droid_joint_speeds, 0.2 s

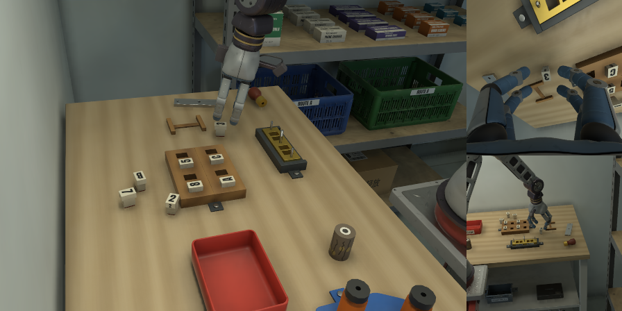R joints 51 25 116 10 29 -125, 650 -395 864, 17 -8 -98, 41 91 0, 43, tips 18 -30 146, 18 30 146, -18 30 146, -18 -30 147. Torso joints 333. Base. Camera 913 366 1299, -29 -77 -57, -95 31 6

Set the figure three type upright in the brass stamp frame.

[-0.11, 0.07, -0.20, -0.51, 0.22, 1.83, 0.65, 0.000, 0.000, 0.000, 0.000, 0.000, 0.000, 0.000, 0.000, 0.000, 0.000, 0.000, 0.000, 0.000, 0.000, 0.000, 0.00]
